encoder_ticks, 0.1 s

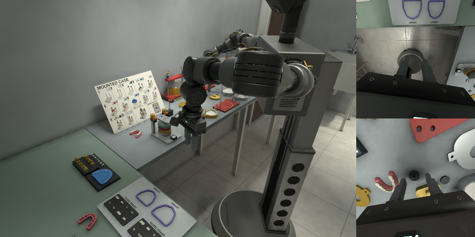R joints 91 79 -125 88 -57 1 -33, 362 -636 40, 0 0 -100, -75 -66 0, 50. L joints 123 54 -124 123 -75 13 12, 432 374 251, 0 0 -100, 60 -80 0, 32. Torso joints 832. Base. Camera 407 1061 755, 9 -86 -50, -99 -11 0
3089,2952,628,3045,1401,2065,1677,50,3452,2664,641,3450,1195,2192,2187,32,832,0,0,2048

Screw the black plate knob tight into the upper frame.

3074,2940,626,3037,1418,2067,1683,50,3452,2664,641,3449,1195,2192,2187,32,832,0,0,2048
